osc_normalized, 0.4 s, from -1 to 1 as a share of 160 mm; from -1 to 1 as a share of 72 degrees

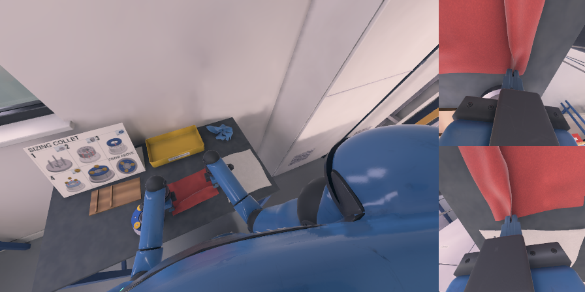R 410 -135 27, -16 0 -99, 99 -1 -16, 2. L 381 113 26, -16 1 -99, -99 1 17, 2. Base. Camera 98 -28 848, 54 -22 -81, -38 -92 0

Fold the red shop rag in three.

[0.009, -0.001, -0.023, 0.001, 0.007, 0.000, 0.97, 0.003, -0.001, -0.017, -0.003, 0.006, 0.000, 1.00, 0.000, 0.000, 0.000]
